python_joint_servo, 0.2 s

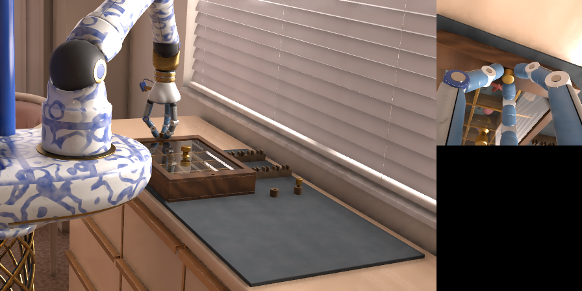R joints -41 55 13 77 -14 49 68, 425 428 82, 0 1 -100, 98 -18 0, 17, tips 0 -17 146, 14 8 147, -15 8 147. Torso joints 540. Base. Camera -324 -1386 614, 44 86 -27, 90 -44 7
arm.servo_j([-0.721, 0.958, 0.232, 1.346, -0.243, 0.860, 1.193])
arm.gripper.move(0.017)
arm.move_thumb(0.000, -0.017, 0.146)
arm.move_index(0.014, 0.008, 0.147)
arm.move_middle(-0.015, 0.008, 0.147)
torso.move(0.540)
base.move(0.000, 0.000, 0.000)

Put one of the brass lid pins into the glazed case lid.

arm.gripper.move(0.021)
arm.move_thumb(0.000, -0.019, 0.146)
arm.move_index(0.015, 0.009, 0.147)
arm.move_middle(-0.016, 0.009, 0.146)
